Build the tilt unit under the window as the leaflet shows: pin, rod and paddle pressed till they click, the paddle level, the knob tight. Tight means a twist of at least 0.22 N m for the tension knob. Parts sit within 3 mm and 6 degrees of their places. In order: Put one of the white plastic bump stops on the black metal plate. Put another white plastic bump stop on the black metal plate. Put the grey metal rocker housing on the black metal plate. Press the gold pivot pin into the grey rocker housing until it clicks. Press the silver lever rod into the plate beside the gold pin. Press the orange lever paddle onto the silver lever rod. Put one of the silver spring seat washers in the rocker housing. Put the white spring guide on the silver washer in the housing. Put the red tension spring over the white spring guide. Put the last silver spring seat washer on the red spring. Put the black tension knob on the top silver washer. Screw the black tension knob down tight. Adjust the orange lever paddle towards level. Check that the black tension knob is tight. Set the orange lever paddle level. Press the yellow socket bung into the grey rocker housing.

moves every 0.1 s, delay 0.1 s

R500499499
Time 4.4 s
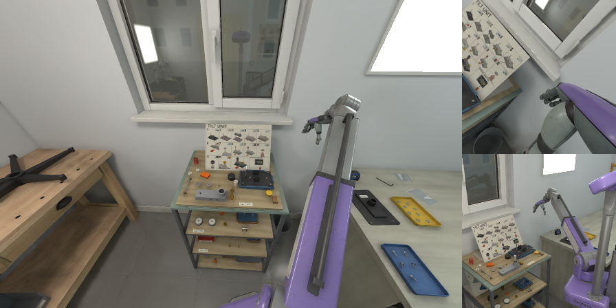C536 R604600431500600500478500598093t515490622i521603619m504605623r487605619l472601598e602560385

R500497499
R500491499e499491500
R500482499e500483500
R500474499e500475500
R500469499e501471500
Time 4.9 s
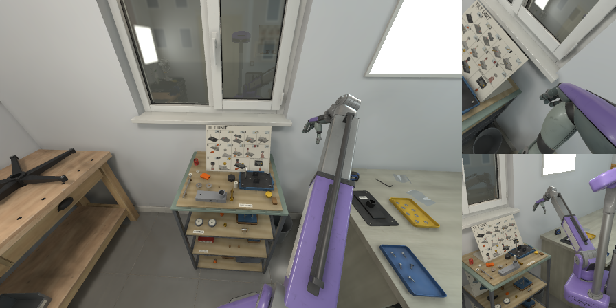C536 R607598428500600500477500597093t515490622i521603619m504605623r487605619l472601598e606559382

R499471499e499472500
R499476499e500477500
R499477499e500478500
R500475500e500476501
R500475500e501476501
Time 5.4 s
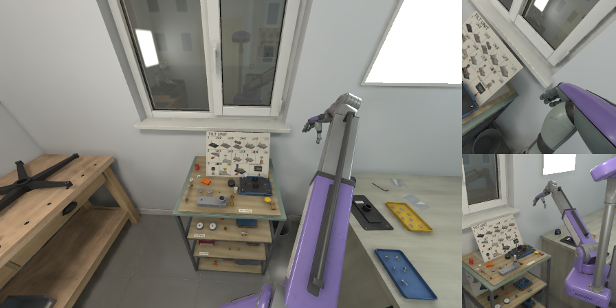C536 R606597429500600500477500597093t515490622i521603619m504605623r487605619l472601598e605558383

R500479499e500479500
R500486499e499486500
R500494499
hold
hold
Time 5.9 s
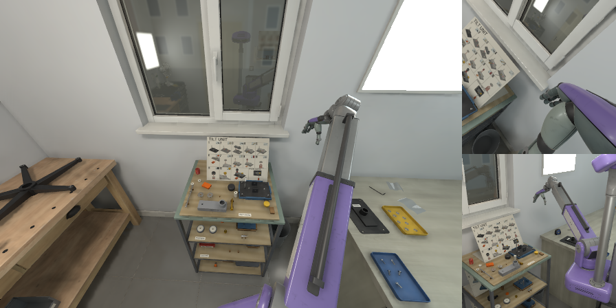C537 R605604426500600500478500598093t515490622i521603619m504605623r487605619l472601598e603564380

hold
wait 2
Ri499500500m500496501r500499500
Ri497500500m500479500r500485503l500495503
Ri496500500m501449487r500456498l502473507
Ri495500500m502441471r503434474l506447497
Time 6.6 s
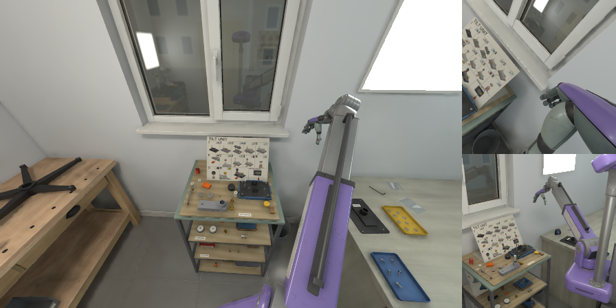C537 R605603426500600500478500598093t515490622i519603619m504593624r487597621l472599600e603564380

Rm502456469r504443459l509440476
Rr504469465l507458469
Rm501493491r502491478l504482476
Rm500496493r500498493l502495487
R499500499t500501500i500499500r500499495l502498493
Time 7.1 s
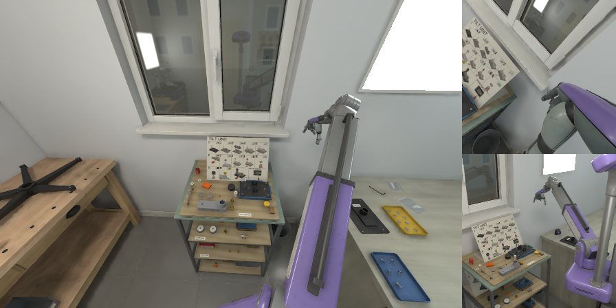C537 R605603426500600500478500598066t515490622i515603619m506538592r491532582l480534576e603563380

R493506501500503500500t500505500i500496501l502499496
R486514504500506500500t500508500i500493502
R475526508500513500500t500511500i500491503
R466535511499519500500t500511500
R459543513499526500500t500511500i500494501
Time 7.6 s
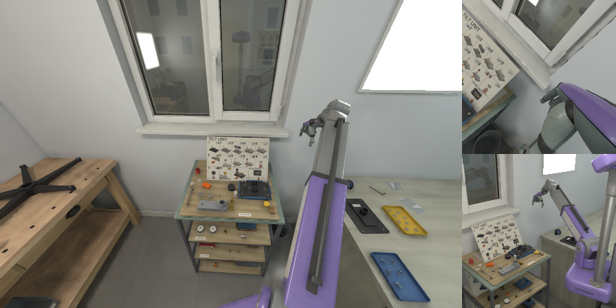C537 R598611428500600499489500599051t515499622i515595621m506536587r491532579l482533571e597568380

R456545514499529500500t500511500i500494501
R456547514499531500500t500510500i500492501
R456547514499531500500t500507500i500492501
R460543513499527499500t500505500i500491501
R464539512500522499500t500504500i500490501
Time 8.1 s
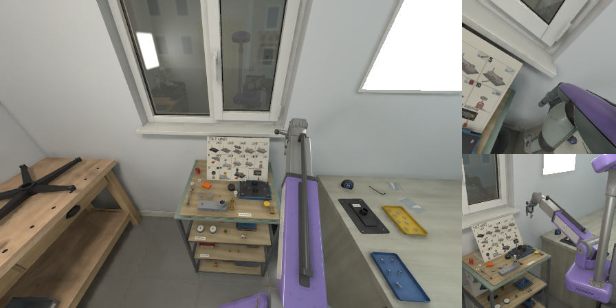C537 R578633435498600497537503593032t515514622i516585623m506536587r491532579l482533571e569587385

R474529508500515500500t500504500
R482521505500510500500t500505500
R491511502t500506500i499495500
R497504501500502500500t500506500i499495500
Rt501503499i501487499m500500498r500499498l501500499
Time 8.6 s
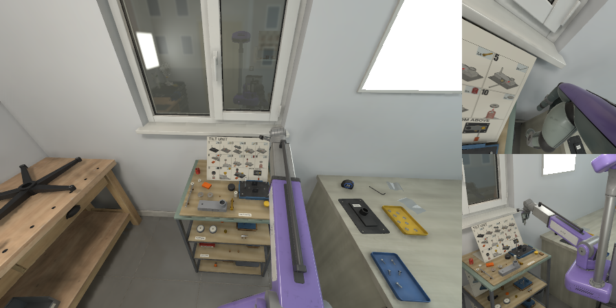C537 R568645439498600497555503584020t515521622i515574623m506536587r491532579l482533571e554598390

Rt500502500i500498500m500500499r500500499l501500500
hold
R500499499m500500501l500500501
hold
R500498498
hold
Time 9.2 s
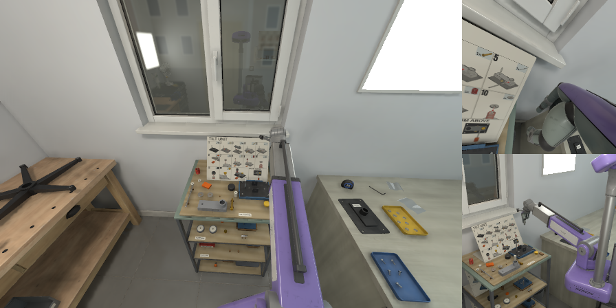C537 R568644439498600497555503583015t515523622i515571623m506536587r491532578l482532571e554598390

hold
hold
hold
B500504500
B500513500
B500524500
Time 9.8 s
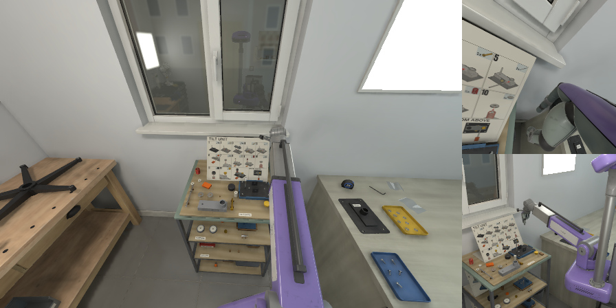C537 R567644438498600497555503584015t515523622i515571623m506536587r491532578l481532571e553598390

B500534500
B500543500
B500552500
B500558500
B500565500
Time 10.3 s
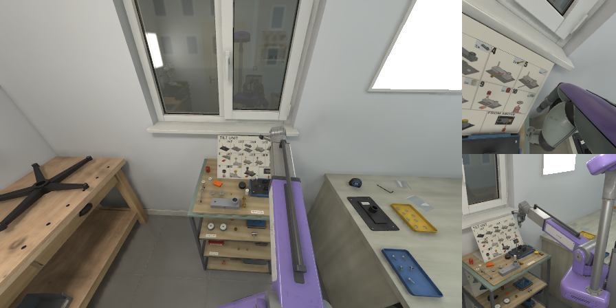C536 R564645440498600497555503584015t515523622i515571623m506536587r491532578l481532571e552599392

B500568500
B500571500
B501574500
B501572500
B500570500
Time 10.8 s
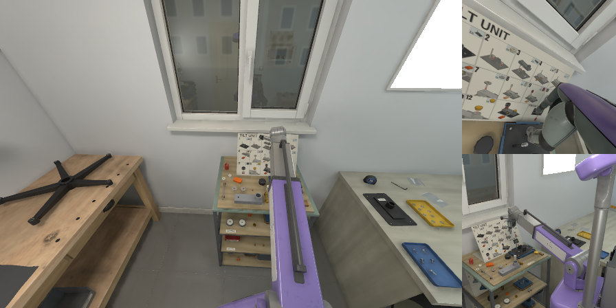C536 R565643442498600497555503583015t515523622i515571623m506536587r491532578l481532571e554597395

B500566500
B500561500
B500554500
B500547500
B500538500
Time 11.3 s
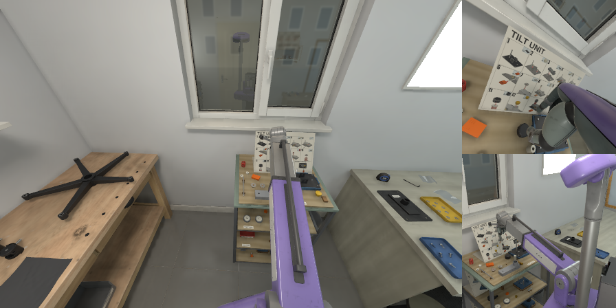C535 R566639442498600497555503583015t515523622i515571623m506536587r491532578l481532571e554593394

B500528500
B500518500
hold
hold
hold
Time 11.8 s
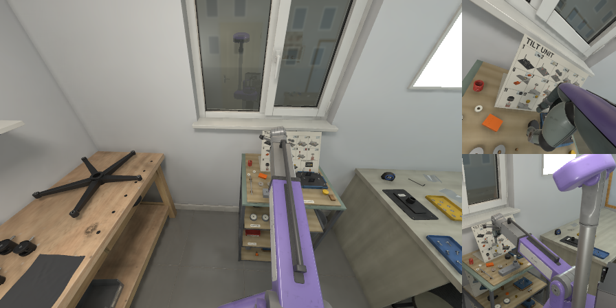C536 R569642441498600497554503584015t515523622i515571623m506536587r491532578l481532571e555596393

hold
R499500499
R493507501
R486517504
R474530508
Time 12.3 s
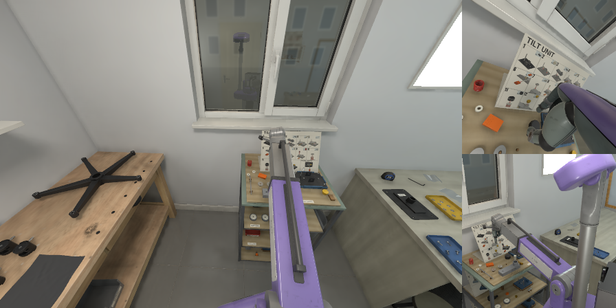C536 R566644442498600497554503584015t515523622i515571623m506536587r491532578l481532571e553597393

R466541512
R460548514
R457551514
R456551514
R457550514
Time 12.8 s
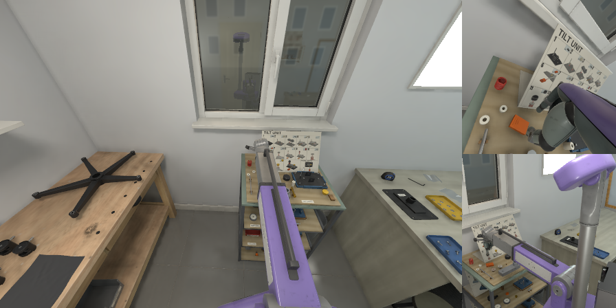C536 R549665448498600497554503584015t515523622i515571623m506536587r491532578l481532571e540614398

R461547512
R466542510
R475532508
R484522505
R493511502
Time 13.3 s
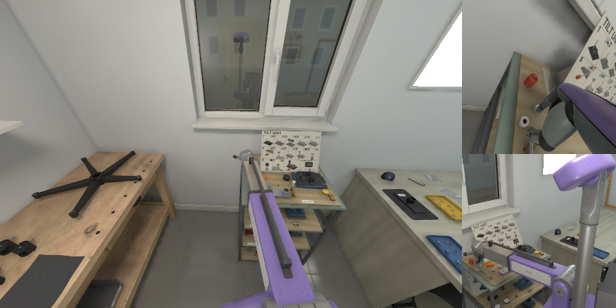C537 R534686451499600497554503584015t515523622i515571623m506536587r491532578l481532571e526633402

hold
R500499499
hold
hold
R501504499
R501509500
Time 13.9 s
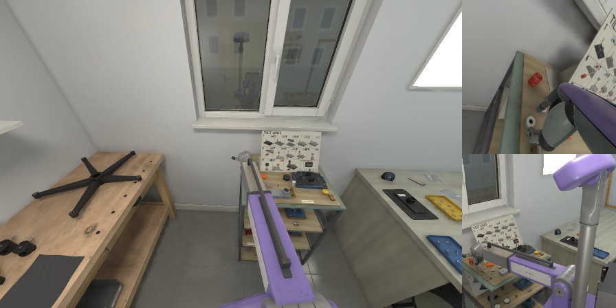C536 R531688454498600497554503584015t515523622i515571623m506536587r491532578l481532571e523635405

R501512500
R501510500
R501508499
R501505499
R500502499
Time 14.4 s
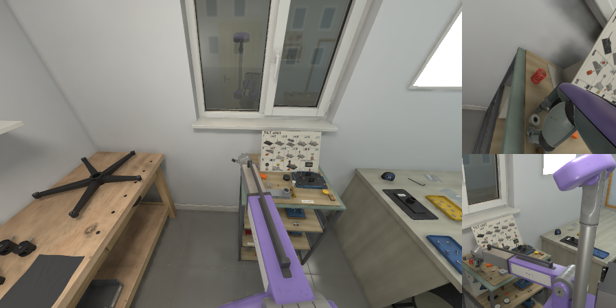C536 R531693454498600497554503584015t515523622i515571623m506536587r491532578l481532571e523639405

hold
hold
Rt500505500i501493500
Rt500506500i501491499
hold
Rt500506499i500495499
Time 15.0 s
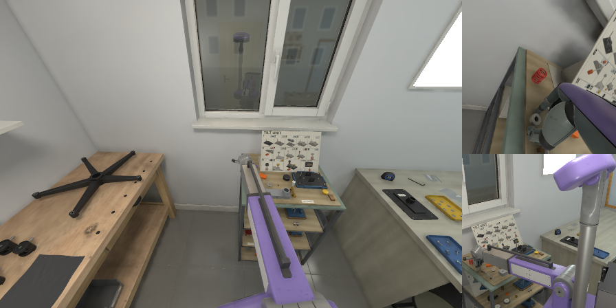C536 R531693454498600497554503584010t515526623i516565623m506536587r491532578l481532571e523639405

Rt500506499i500499500
Rt500506499i500501500
Rt501503499i500502500l501500500
Rt501506498i501496499m500499497r500499497l501500498
Rt501510497i501490498m500498496r500499496l502499496
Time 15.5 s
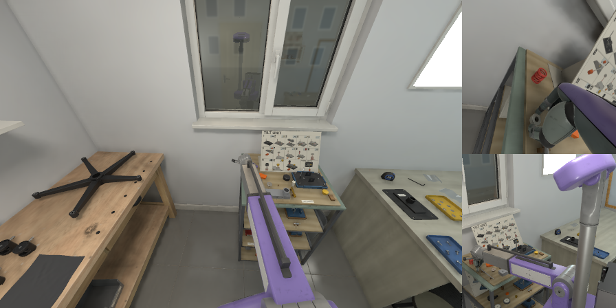C536 R531693454498600497554503584006t515530622i516564622m506536587r491532578l482532571e523639405

Rm501498496r500499496
R503493499i501490498m501498496r500499496l502499496
R506483498t501511497i502489497m501498496r500499496l502499496
R517472497500499500500t501512497i502488497m500498496r500499496
R533465495m500499496r500499496l501499496
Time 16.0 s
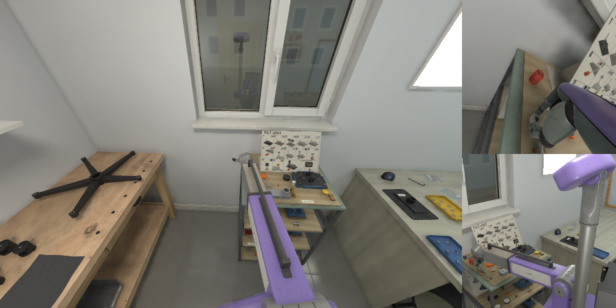C537 R533690451498600497554503584002t515531622i516562622m507533581r492530573l483531564e525638402

R550463494499498500500m500499496r500499496l501499496
R559467492500498500500m500499496r500499496
R565471492500497500500m500499496r500499496l500500498
R567474491m500499496r500499496
R568477491500498500500
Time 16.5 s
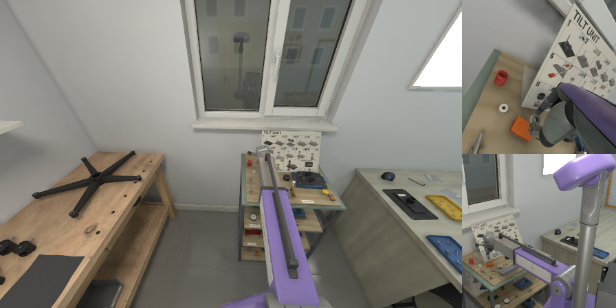C536 R558674451498600497551504586001t515531622i516563622m507532575r492528568l483529559e543624402

R568479491500497500500m500500497r500500496l500501499
R569481491500497500500
R569482491500497500500
R569483491500497499500i502488497m500501498r500501498l501501500
R569485491500497499500
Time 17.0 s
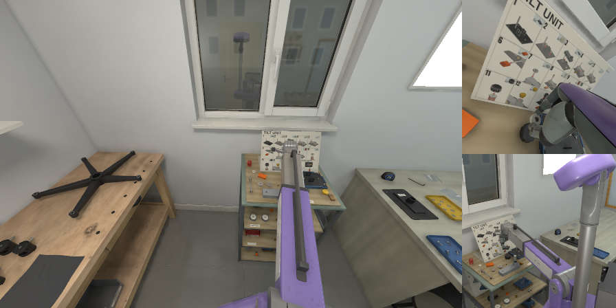C536 R591665447498600497547504588001t515531622i516563622m507532571r492528565l483530557e572616399

R570488491
R571492491500498500500
R569498491500497500500
R569505491501497500500
R566515491501498499500
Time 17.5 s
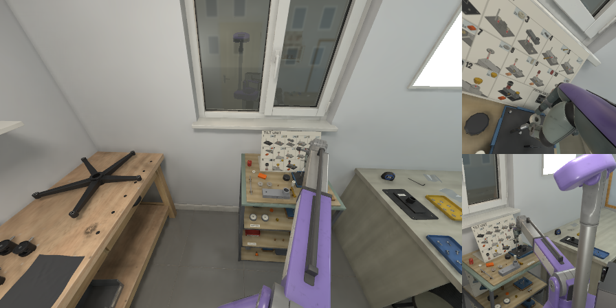C536 R624661443498600496543504590001t515531622i516563622m507533570r492529564l483531557e602612396

R562527492500498499500
R550539493500498499500
R535546495500498500500
R519544497
R508535498
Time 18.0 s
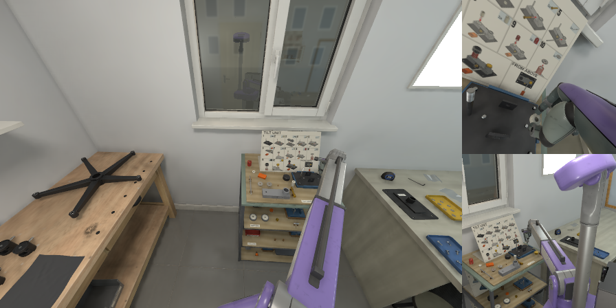C536 R649678441498600496539504592001t515531622i516563622m507533570r492529564l483531557e627624395

R502522498
hold
R499501499
hold
hold
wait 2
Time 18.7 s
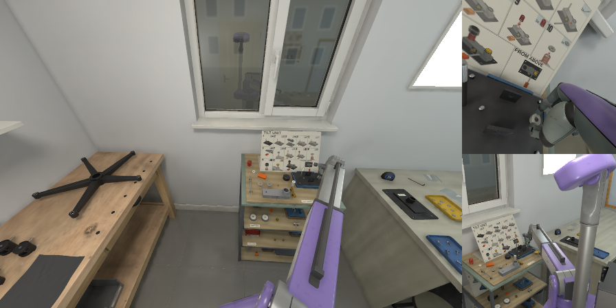C536 R650686440498600496539504592001t515531622i516563622m507533570r492529564l483531557e629633394

R499499500
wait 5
R500500500
R500502500
R499504500
R499505499
R499506499
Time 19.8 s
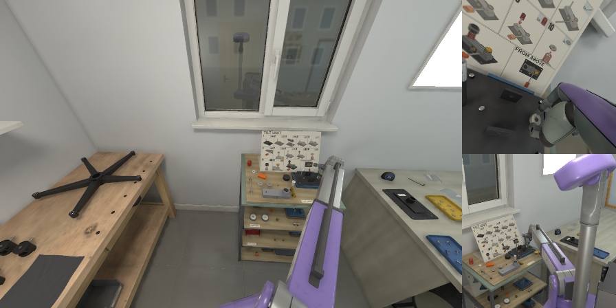C536 R650687441498600496539504592001t515531622i516563622m507533570r492529564l483531557e629634395

R500506499
R500504499
R500499499
hold
hold
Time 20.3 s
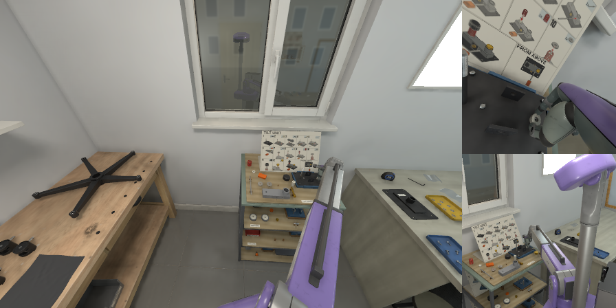C536 R650689441498600496539504592001t515531622i516563622m507533570r492529564l483531557e629636395

hold
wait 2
Rt502511497i501488497
R499499500t501505499i500494499
R499498500t499500500i501500500r500501500
Rt500499500i501501500r501500500
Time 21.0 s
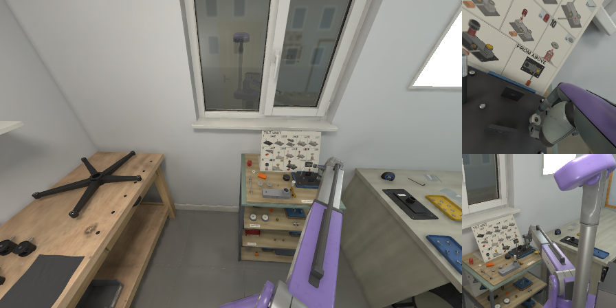C536 R650689441498600496539504592002t515531622i516563622m507533570r492529564l483531557e629636395

Rr500500499
Rt501500500i500501500r500500499
Rt500499500i499502500
Rt500495499i499505500m500500502r499500501l500500501
Rt500493499i499507500m500501508r499499505l499500506
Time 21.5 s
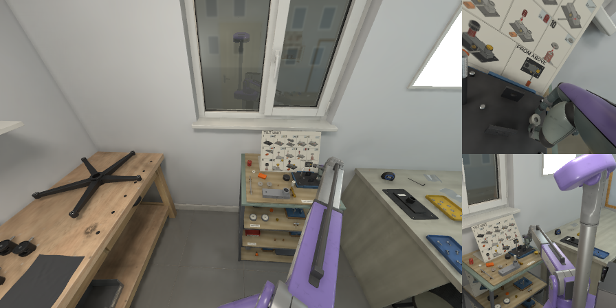C536 R650689441498600496539504592005t515529623i517565623m507533570r493529565l483531557e629635395

R500499499t500495499m500501506r499499506l499500505
Rt500498500m499502510r499501509l500501509
Ri499500500m499502506l500500504
Ri499500500m499502506r500502505l500500506
Rm500501503r500501503l500500504
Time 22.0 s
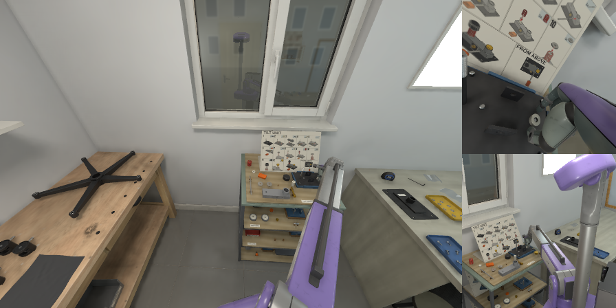C536 R650689441498600496539504592015t515523622i516572623m506534580r492529574l482531565e629635395

Rm500501503r500501503l500501505
R499495499m500501503l500501502
R499490499m500501503l500501502
R498478499
R497466500m500501502
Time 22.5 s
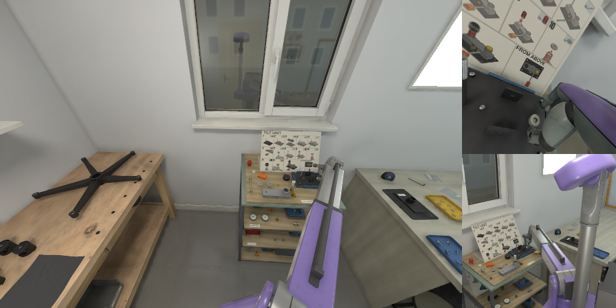C536 R650687441498600496539504592015t515523622i515571623m506536585r491531578l482532570e629634395

R490453501
R482445503500499500500m500500501
R468446505
R455455508
R443472510
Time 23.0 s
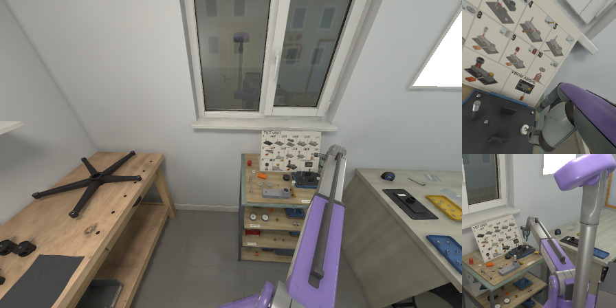C536 R644666442498600497539504592015t515524622i515571623m506536587r491531579l482532570e623616395

R435486512
R431499513
R430508513
R432515512
R432519512
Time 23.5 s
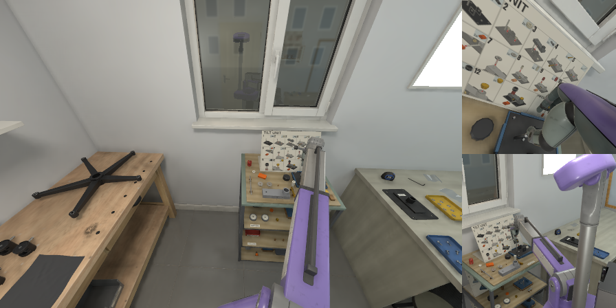C536 R614660448499600496539504592015t515524622i515571623m506536587r491531579l482532570e597611399

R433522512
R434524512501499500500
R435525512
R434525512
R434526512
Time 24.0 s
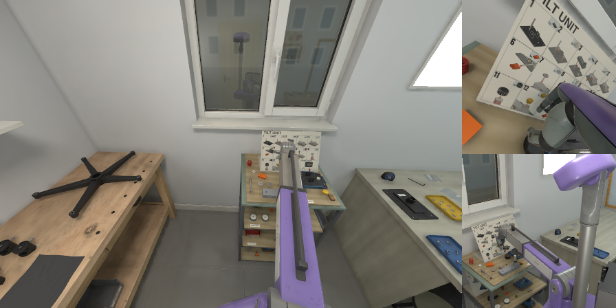C536 R581671454499600497538503592015t515524622i515571623m506536587r491531579l482532570e569621403

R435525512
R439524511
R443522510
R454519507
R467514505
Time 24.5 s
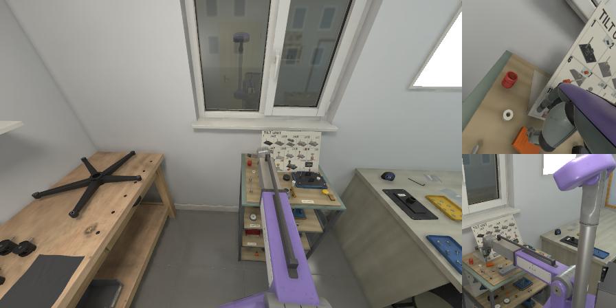C537 R552684457499600497538503593015t515524622i515571623m506536587r491531579l482532570e544632406

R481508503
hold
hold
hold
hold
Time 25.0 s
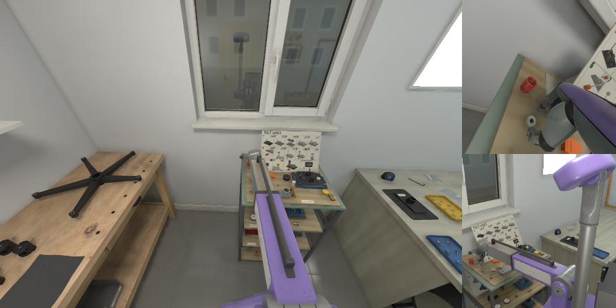C537 R543689459499600497538503593015t515524622i515571623m506536587r491531579l482532570e537636408

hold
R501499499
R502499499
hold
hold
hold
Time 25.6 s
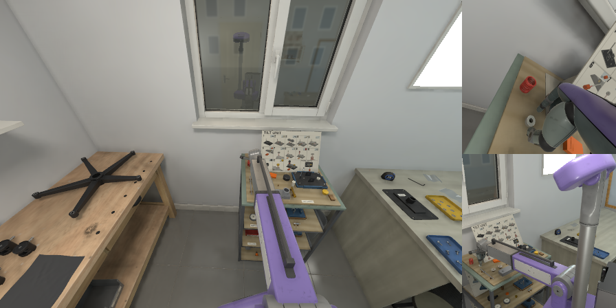C537 R543689459499600497537503593015t515524622i515571623m506536587r491531579l482532570e537636408

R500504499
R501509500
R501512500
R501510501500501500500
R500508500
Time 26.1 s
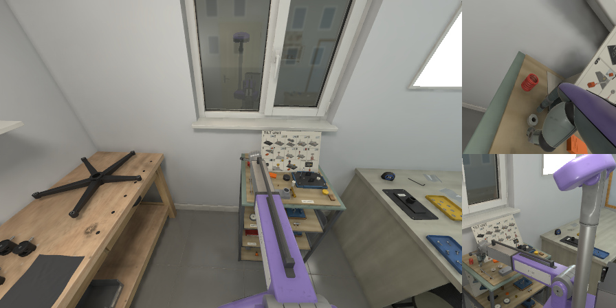C537 R543692459499600497538503593015t515524622i515571623m506536587r491531579l482532570e537638408

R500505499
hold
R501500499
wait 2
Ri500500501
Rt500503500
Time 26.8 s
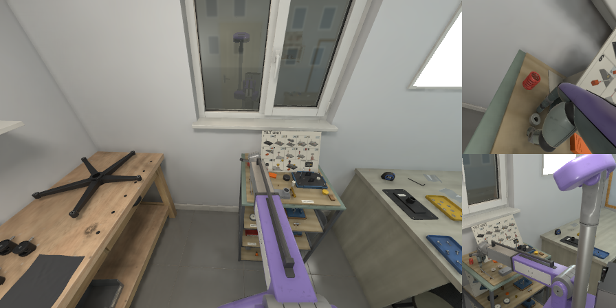C536 R542693462499600497539503592015t515524622i515571623m506536587r491531579l482532570e536640411

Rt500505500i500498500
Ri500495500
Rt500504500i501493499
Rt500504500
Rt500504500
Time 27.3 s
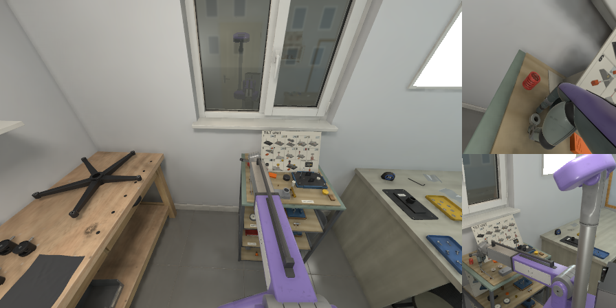C536 R542693462499600497539503592010t515528622i515570623m506536587r491531579l482532570e536640411

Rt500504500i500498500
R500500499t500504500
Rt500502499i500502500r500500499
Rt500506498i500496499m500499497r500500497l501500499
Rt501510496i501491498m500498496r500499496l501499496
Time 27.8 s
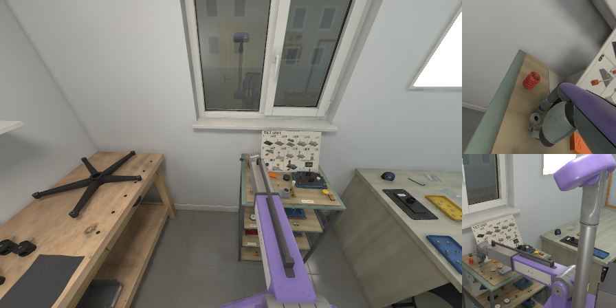C536 R542693462499600497539503592005t515531622i515566623m506536587r491531578l482532570e536640411

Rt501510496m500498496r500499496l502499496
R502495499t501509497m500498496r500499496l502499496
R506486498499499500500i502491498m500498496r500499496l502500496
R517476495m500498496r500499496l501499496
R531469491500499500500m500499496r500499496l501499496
